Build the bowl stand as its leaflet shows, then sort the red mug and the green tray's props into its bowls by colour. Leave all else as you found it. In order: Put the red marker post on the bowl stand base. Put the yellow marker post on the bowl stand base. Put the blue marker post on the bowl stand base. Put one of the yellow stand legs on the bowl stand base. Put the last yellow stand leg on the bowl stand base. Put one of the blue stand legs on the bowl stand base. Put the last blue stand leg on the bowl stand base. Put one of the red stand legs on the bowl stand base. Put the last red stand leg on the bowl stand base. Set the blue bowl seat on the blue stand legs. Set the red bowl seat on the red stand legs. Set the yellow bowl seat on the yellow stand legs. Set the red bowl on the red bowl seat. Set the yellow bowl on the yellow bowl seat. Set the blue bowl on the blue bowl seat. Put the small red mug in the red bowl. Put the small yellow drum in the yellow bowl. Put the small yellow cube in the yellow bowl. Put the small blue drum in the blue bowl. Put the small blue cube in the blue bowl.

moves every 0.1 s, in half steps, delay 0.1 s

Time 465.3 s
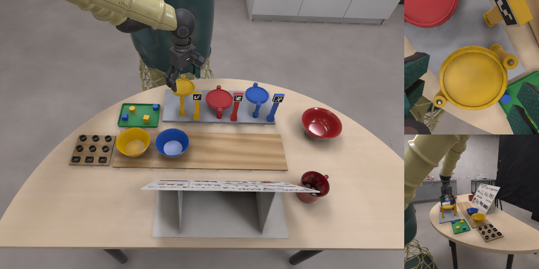C554 R490667435501600501425501433102e378563427

R588440470508498493487e556490479
R599458468508496491500e567496472
R601470466508496490489e573504466
R606480465508496490500e577510463
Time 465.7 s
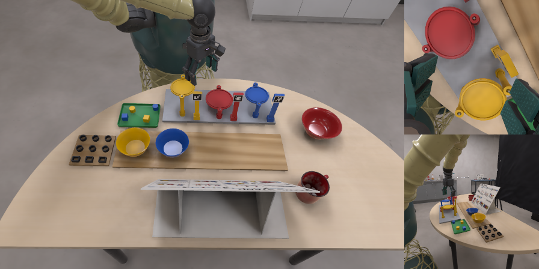C554 R509655429506600507427509432086e392562422

R606486463508496490488e580514462
R608494464508498490500e582520460
R606500463508498490488e582524460
R606504465508496490500e582530460
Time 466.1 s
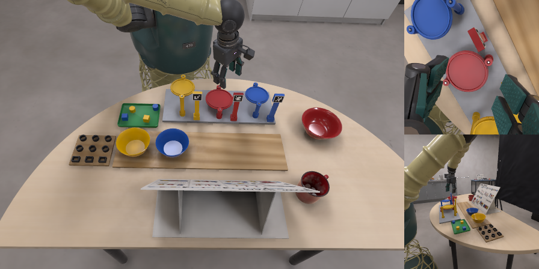C554 R532652422512598513430518431064e410566414

R608508464508496490489e584534463
R610512464508496490500e586538463
R608516464508498490497e585544465
R606520463508498490500e584548469
